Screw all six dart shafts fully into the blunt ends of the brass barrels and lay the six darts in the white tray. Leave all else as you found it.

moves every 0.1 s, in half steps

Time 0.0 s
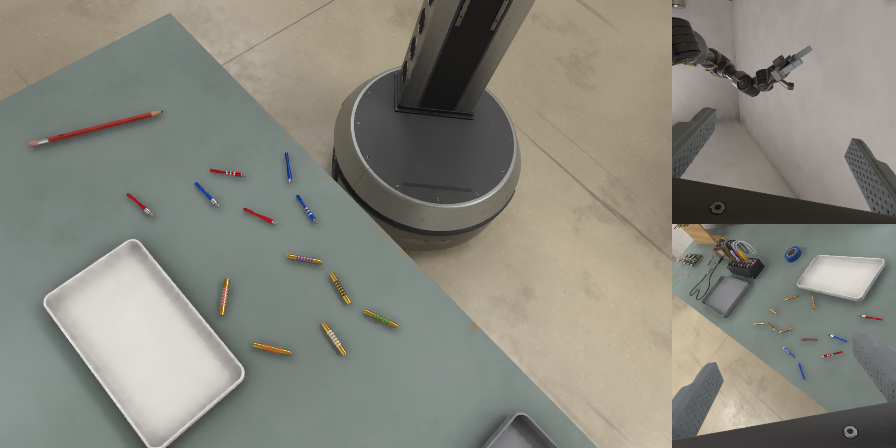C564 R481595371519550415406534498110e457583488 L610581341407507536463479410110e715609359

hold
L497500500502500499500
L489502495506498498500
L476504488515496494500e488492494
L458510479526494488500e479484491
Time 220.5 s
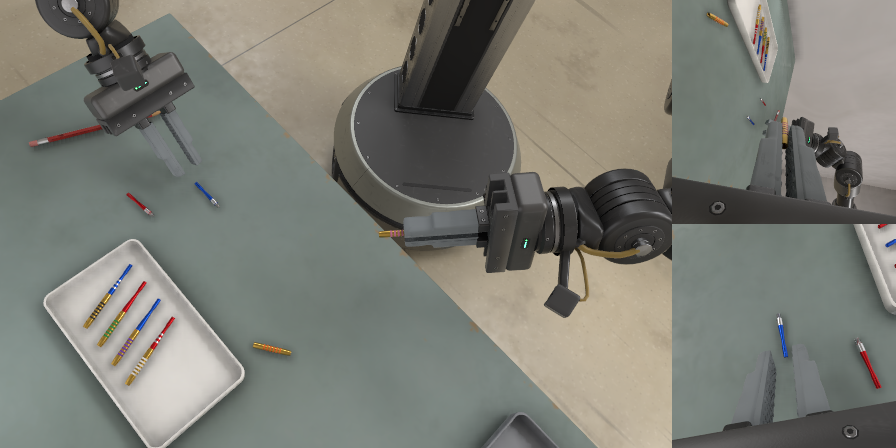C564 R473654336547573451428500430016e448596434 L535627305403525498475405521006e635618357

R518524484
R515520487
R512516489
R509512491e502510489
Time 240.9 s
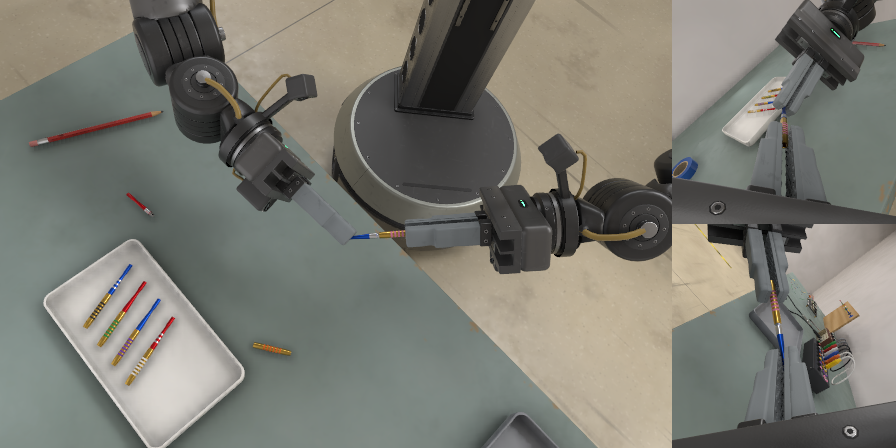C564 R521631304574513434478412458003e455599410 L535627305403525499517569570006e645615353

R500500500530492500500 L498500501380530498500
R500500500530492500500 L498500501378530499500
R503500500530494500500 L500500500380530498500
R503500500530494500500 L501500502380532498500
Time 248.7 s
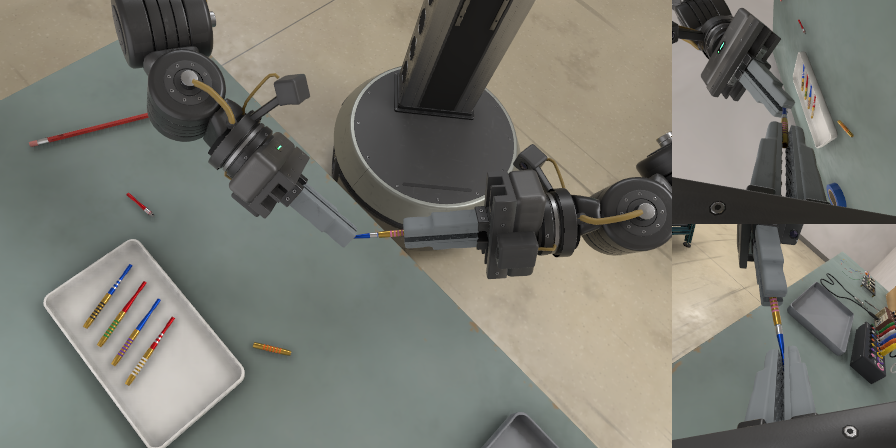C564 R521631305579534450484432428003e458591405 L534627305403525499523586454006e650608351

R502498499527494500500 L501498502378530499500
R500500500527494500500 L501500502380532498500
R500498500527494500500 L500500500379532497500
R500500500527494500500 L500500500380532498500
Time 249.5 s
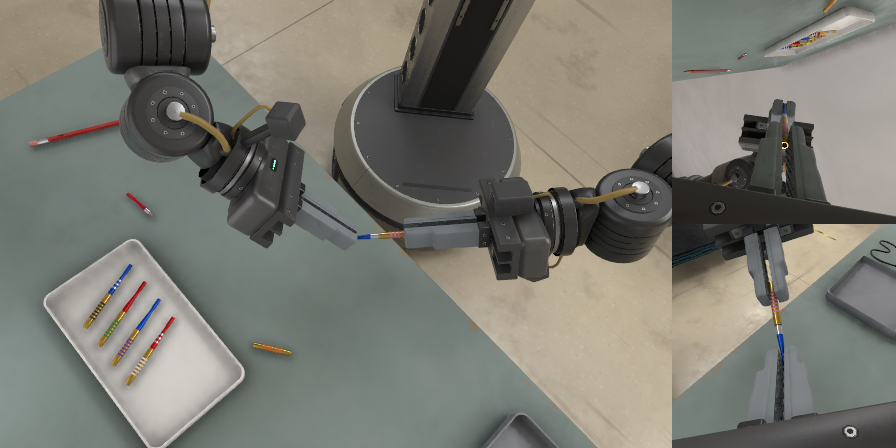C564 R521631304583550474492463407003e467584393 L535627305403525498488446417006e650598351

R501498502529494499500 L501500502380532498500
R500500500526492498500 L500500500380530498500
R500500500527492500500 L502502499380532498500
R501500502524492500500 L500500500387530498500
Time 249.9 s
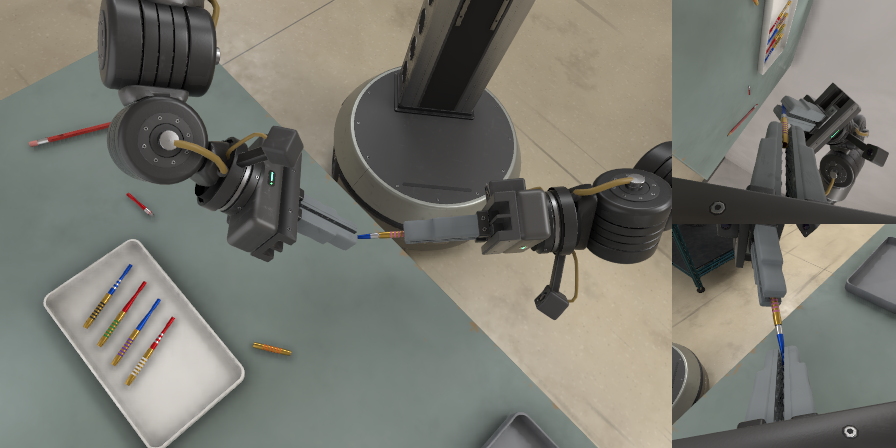C564 R521631305584553487497481402003e473582386 L535627305403525498476404485006e646594352

R501498502517496500500 L502500499424520498500
L501500502467508499500
L500500500
hold
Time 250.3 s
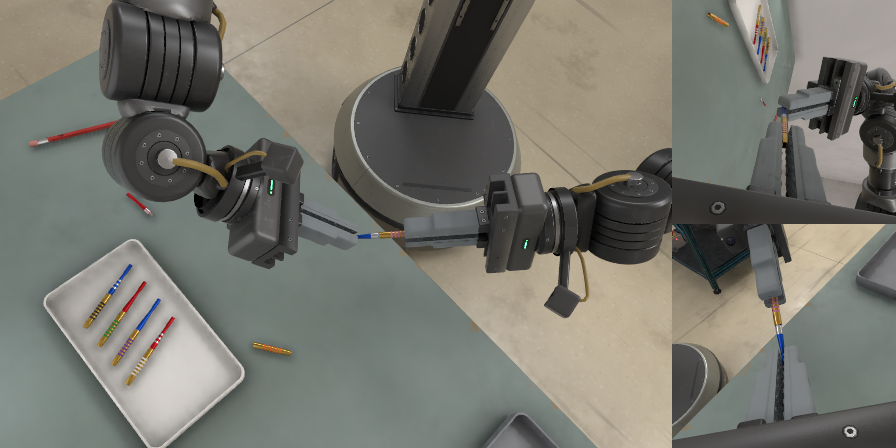C564 R521631305584554493499489401003e476582383 L535627305403525498475405520006e645592352

hold
L500500500500500500510
L500500500500500500507
hold
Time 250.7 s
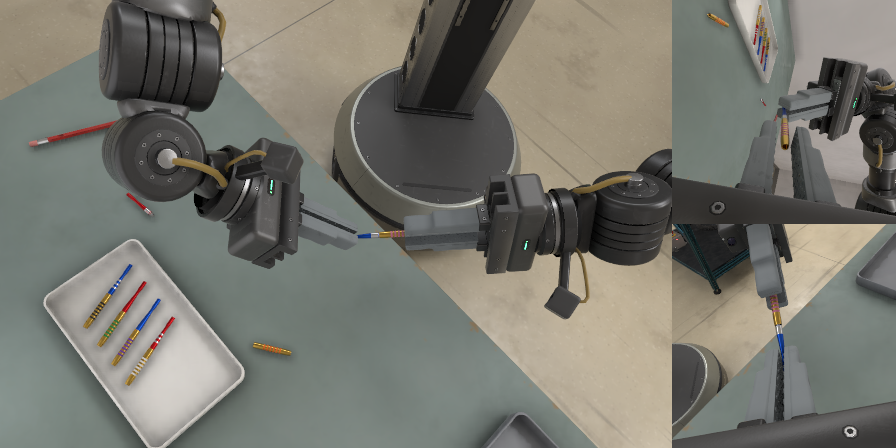C564 R521631305584554493499489401003e476582383 L535627305403525499475405520015e644593352

hold
R500500500494502499500 L501500502524494500500
R500502500483504500500 L501498502567482501500
R500500500474506499500 L501498502604472501500
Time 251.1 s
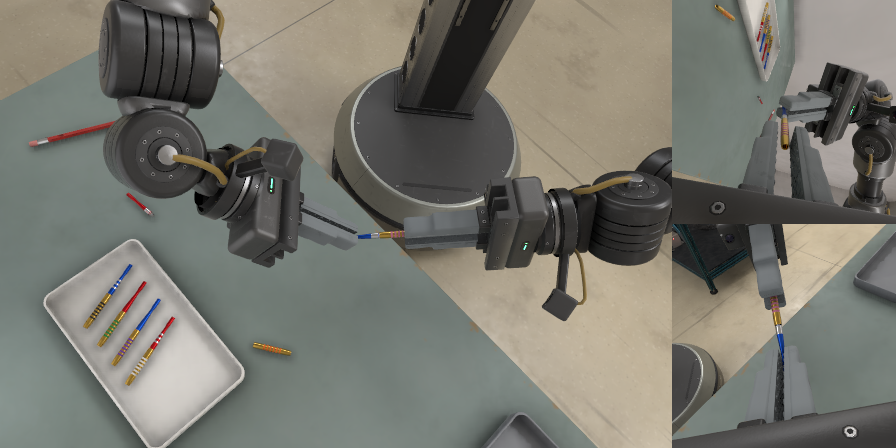C564 R521631305584554490498485401003e475582385 L535627305403525498475403501013e645593352

R500498500470508500500 L501498502617470501500
R500498500470508500500 L500500500622468501500
R500498500470508500500 L502502499620468502500
R500498500470508500500 L500500500620468502500
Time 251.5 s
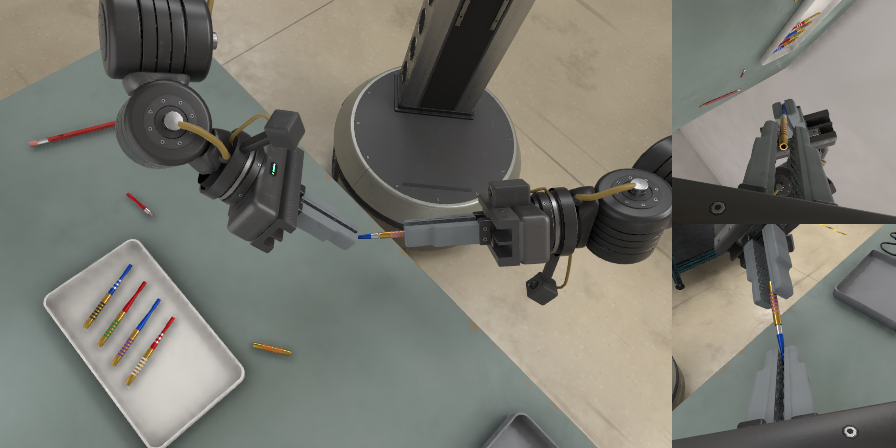C564 R521631305583551477493468406003e467584393 L535627305403525498482426435013e649597351

R500498500470508500500 L501500502620470502500
R500500500470508500500 L500498500622468501500
R500500500470508500500 L500498500620468502500
R500500500469508498500 L500500500622468501500
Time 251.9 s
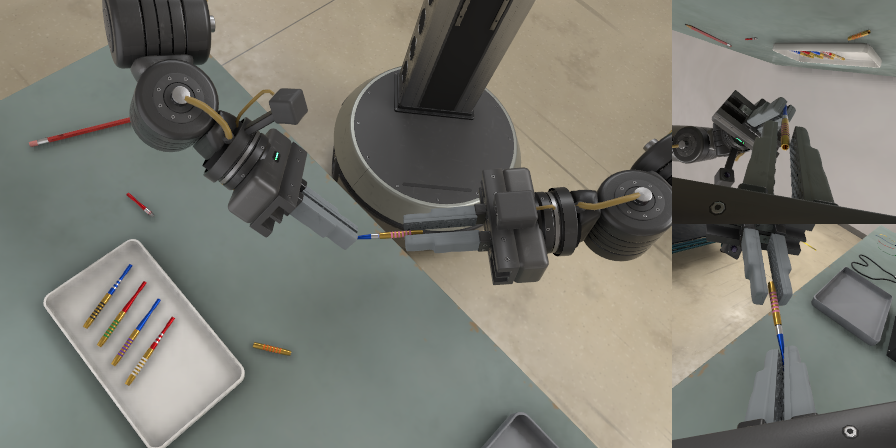C564 R521631304581543461488448416003e462588399 L535627305403525498504507400013e651602350

R500500500469508498500 L500500500620468502500
R500498500470508500500 L500500500620470502500
R500498500470508500500e486514525 L501500502620470502500e497520502
R500498500470508500500 L501498502620470502500
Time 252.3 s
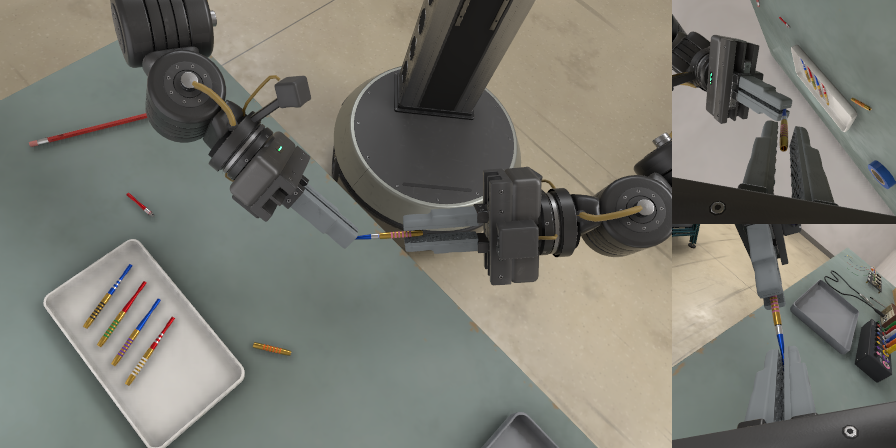C564 R521630304579534449484432429003e458592405 L535627305403525499520577439013e650608350

R501500502470508500500 L500498500622468501500
R500500500470508500500 L500498500619468500500
R498500501470508500500 L500500500622470501500
R500498500469508498500 L500500500620470502500
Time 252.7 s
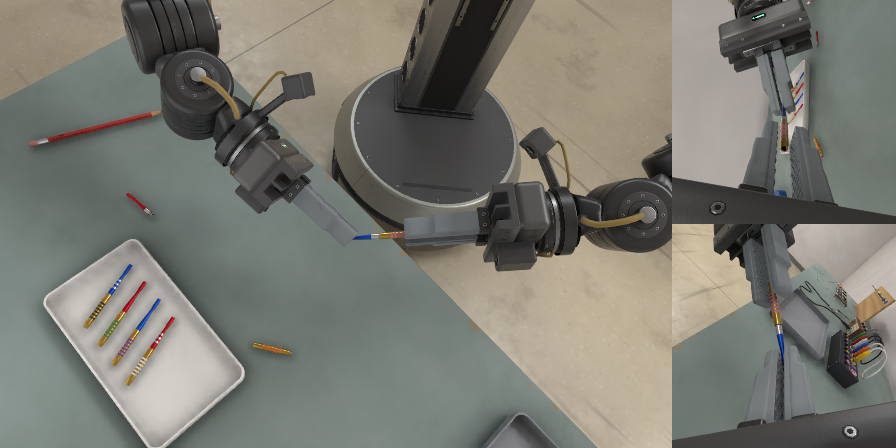C564 R521630304576522439480419445003e456596408 L535627305403525498524595518013e648612351

R501498502470508500500 L500500500620470502500
R501500502470506500500 L500498500620468499500
R500500500470508500500 L501500502620470499500
R500500500469508498500 L501500502620470502500
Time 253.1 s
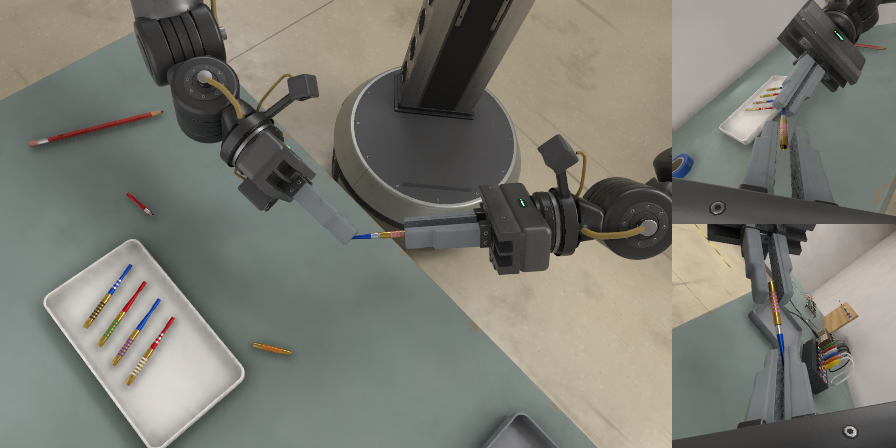C564 R521630304573509432478410463003e455601410 L535627305403525498512551585013e644615353

R500500500469508498500 L502502499620468502500
R500498500476506500500 L500500500597474501500
L500498500554486500500
hold
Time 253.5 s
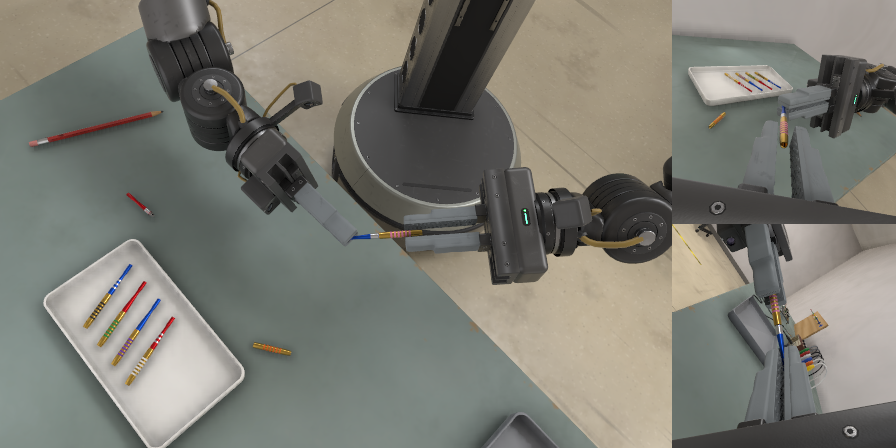C564 R521630304570498429476405479003e455605410 L535627305403525498496490599013e641617354

L501498502
L501500502500500500487
L500500500500500500500
R500500500499500498500
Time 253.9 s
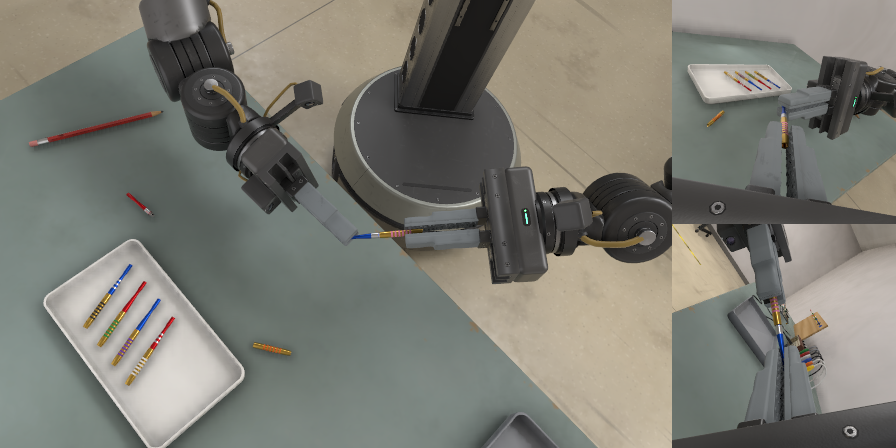C564 R521630304570498429476405479003e455605410 L535627305403525498495489599006e641617354

hold
R500502500507498500500 L501500502476506500500
R502500499518496501500 L500500500433518499500
R503500500526494501500 L501498502396528499500
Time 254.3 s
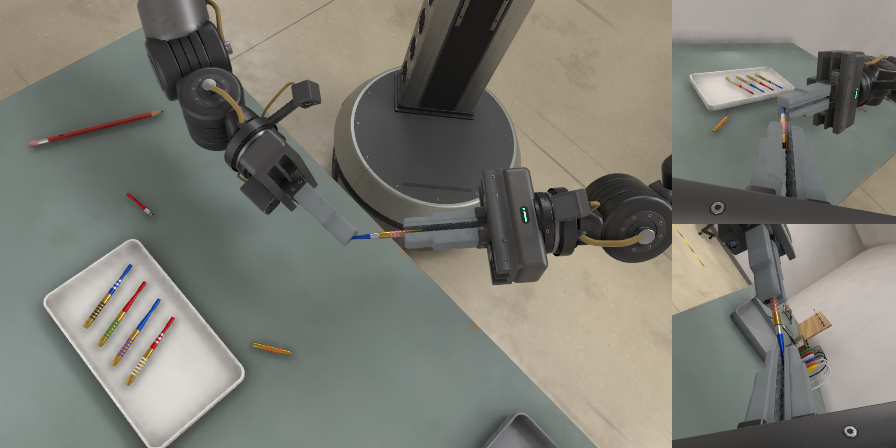C564 R521631304571501430476406475003e455604410 L535628305403525498500507600006e642617354

R501498502530494500500 L501496502380532498500
R501500502530492500500 L501498502380532498500
R500500500530492500500 L500500500380532498500
R502502499530492500500 L500500500380530498500
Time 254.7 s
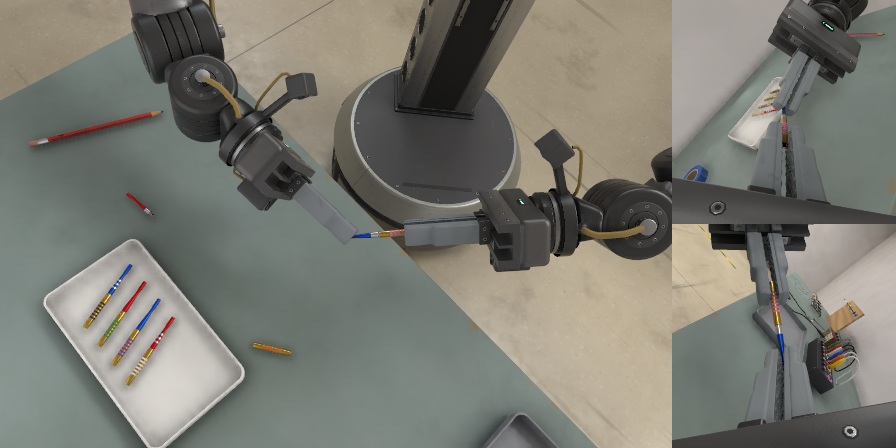C564 R521630305575515435479413455003e455599410 L535627305403525499519576562006e646614352

R502500499530494500500 L501500502380530498500
R502498499530494500500e510470483 L501498502378532499500
R502498499530494500500 L501498502377532498500
R500500500530492500500 L500500500380532498500
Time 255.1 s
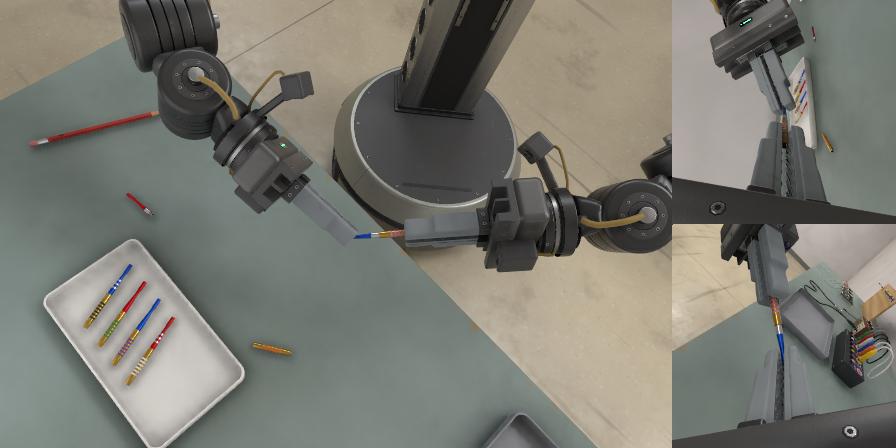C564 R521630305578527443482424438003e457594407 L535627305403525498525595483006e649610351

R502500499530492500500 L500500500380532498500
R502500499530494500500 L501500502380532498500
R503498500529494499500 L501498502380530498500
R501498502529494499500 L501500502380532498500
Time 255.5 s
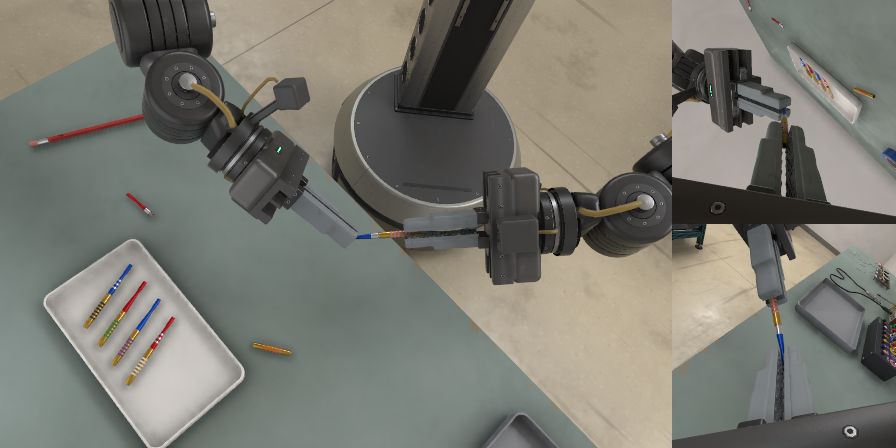C564 R521631305580538454485438423003e460590403 L535627305403525498515551416006e651605350

R500498500530492500500 L500500500380532498500
R502500499530492500500 L500500500380532498500
R502500499530492500500 L502502499380532498500
R503500500529494499500 L503500500380532498500
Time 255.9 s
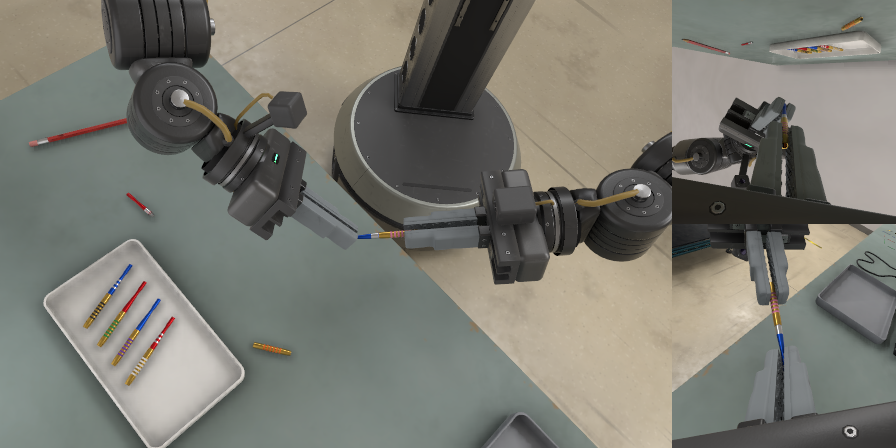C564 R521631305582546466489453412003e464586397 L535627305403525498498483401006e651600350

R500498500529494499500 L500500500380532498500
R501498502530492500500 L500500500378532499500
R500500500530492500500 L500500500380532498500
R503502500530492500500 L500500500380532498500
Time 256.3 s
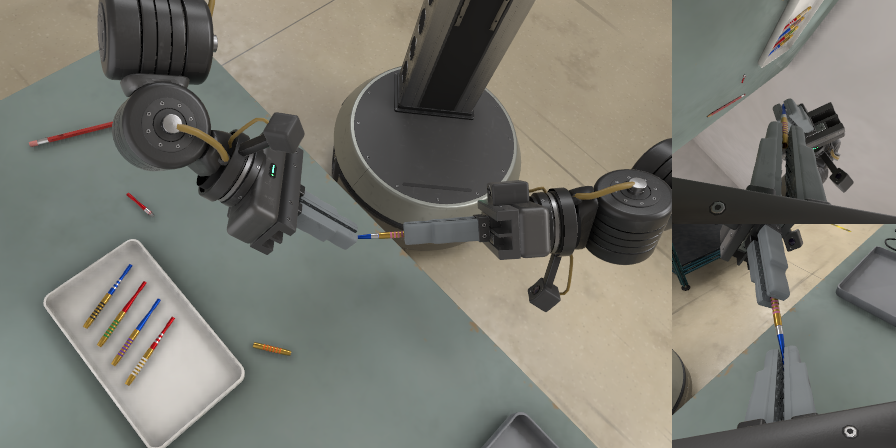C564 R521630305583552481495473404003e470583390 L535627305403525498479413455006e648596351

R501502502530492500500 L500500500379532497500
R501500502524494500500 L500498500403526499500
R500500500514496499500 L500498500446514500500
hold
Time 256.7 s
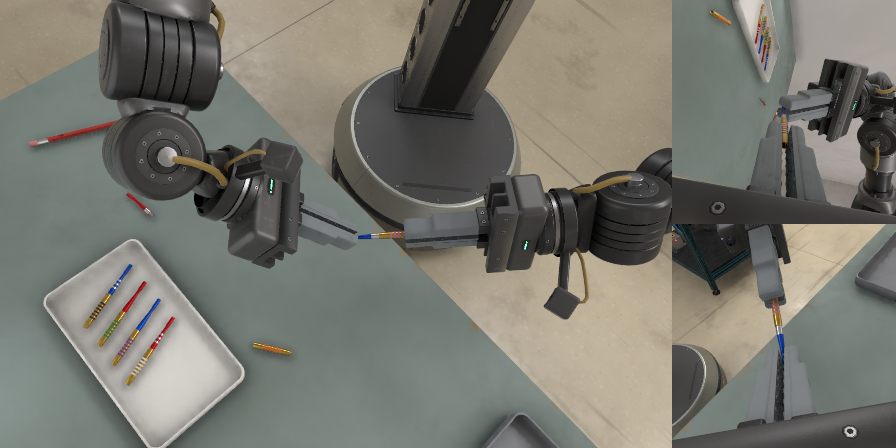C564 R521631305584554493498489401003e476582383 L535627305403525499475405519006e645593352

hold
R501500502
L501498502500500500510
hold
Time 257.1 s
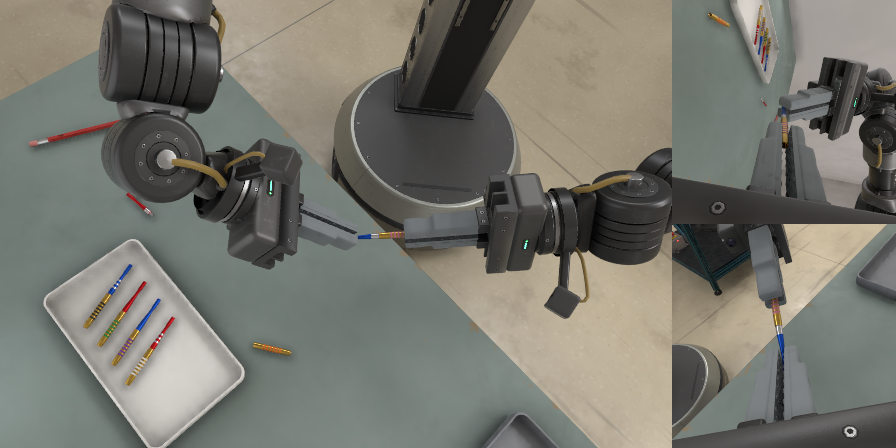C564 R521631305584554493499489401003e476582383 L535627305403525498475405520008e645593352

hold
hold
R497500500
R477506499500504500500
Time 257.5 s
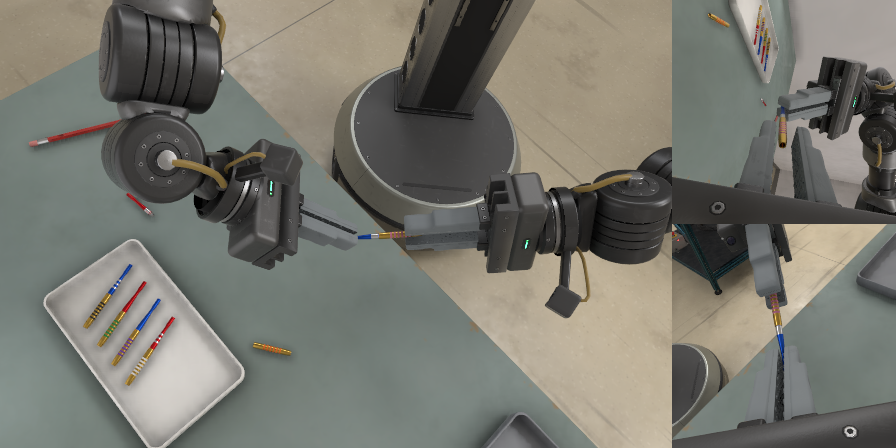C564 R521631305584554493499489401003e477582383 L535627305403525498475405520016e645592352

R453512497502512499500
R436514490505534496500
R431514483508554494500
R435512478511568495500 L498500501
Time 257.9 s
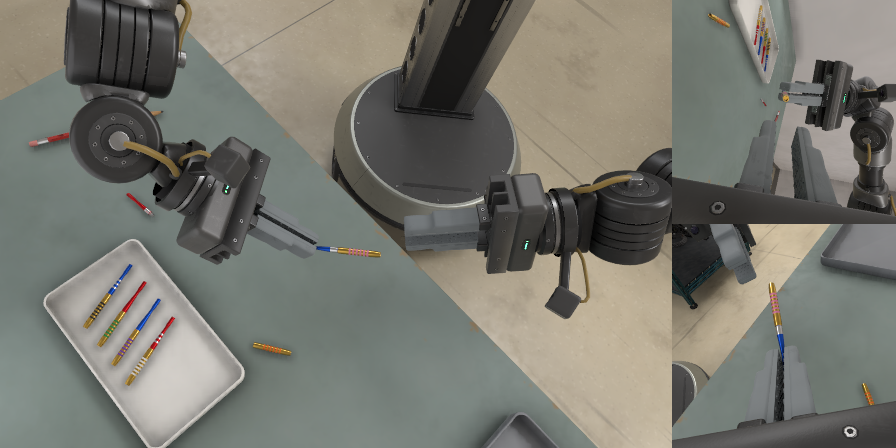C564 R509634302581552474474494404003e470585389 L535627305403525498475405520016e645592352

R441510473511574495500 L498500501506498501500
R448508469509574496500 L500500500540490501500
R448508466509574496500 L503500500578480502500
R450506465510574500500 L503498500603474502500
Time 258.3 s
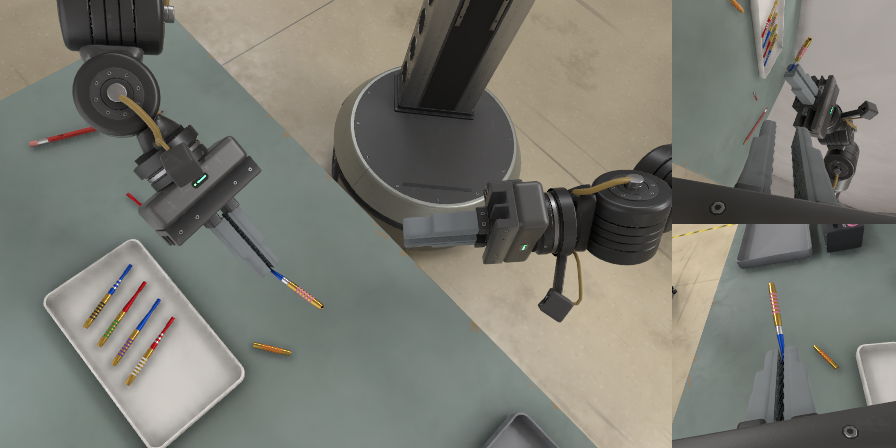C564 R499636296562553442431501428003e460590401 L535627305403525499476404486016e646594352

R450506465511574502500 L503500500607472501500
R453504465512574503500 L500498500604472501500e512510496
R453506465515574504500 L501500502604472501500
R454508464516574505500e522470469 L500498500607472501500
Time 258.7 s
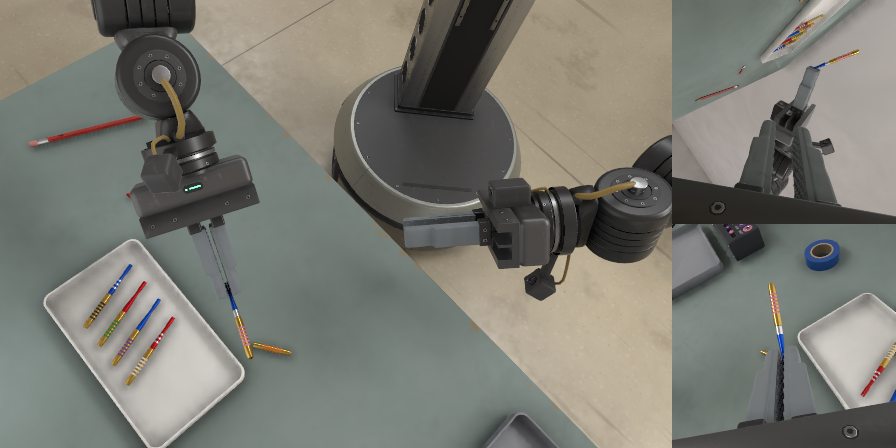C564 R489637289528560425405505469003e459590404 L534627305403525498485438423016e649596351

R455510466519574506500 L502500499607472501500
R454514467521572505500 L502500499607472501500
R455520469522572504500 L502500499606472502500
R457536475524570502500 L500500500607472501500
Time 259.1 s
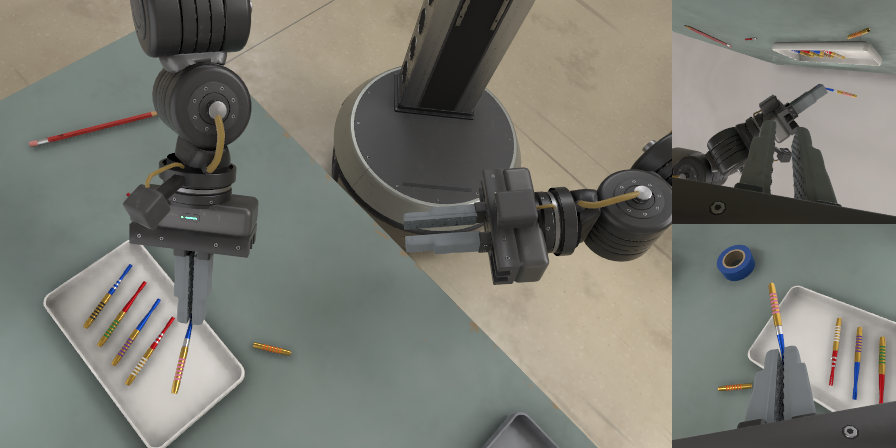C564 R480640283491571430402504517003e467584393 L535627305403525498503505400016e651601350

R463548480524566502500 L500500500607472501500
R477558489517550503500 L500498500604474501500
R492556496508530501500 L501500502599474500500
R498538501504514502500 L501498502567484501500
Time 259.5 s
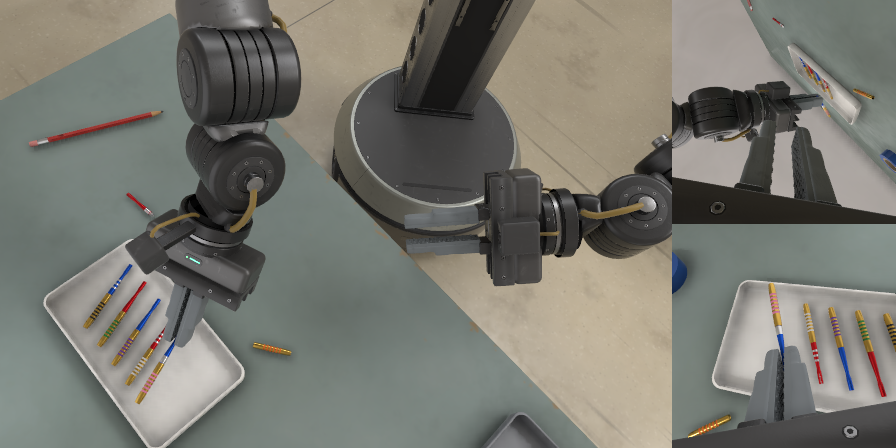C564 R476651281471577443411500545003e479585380 L535627305403525498519566428016e651606350

R498516501 L500500503
hold
hold
hold
hold
